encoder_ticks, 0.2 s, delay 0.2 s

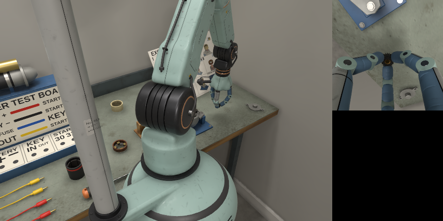R joints 62 39 109 10 29 -11, 207 -427 91, 0 -1 -100, 49 -87 1, 14, tips 0 -15 146, 13 7 147, -12 7 146. Torso joints 305. Base. Camera -446 292 744, 67 -45 -59, -56 -83 -1
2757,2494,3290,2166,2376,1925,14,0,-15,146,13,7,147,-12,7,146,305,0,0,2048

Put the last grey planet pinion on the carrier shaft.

2688,2344,3456,2166,2358,1993,0,0,-7,142,2,0,141,-4,2,141,305,0,0,2048
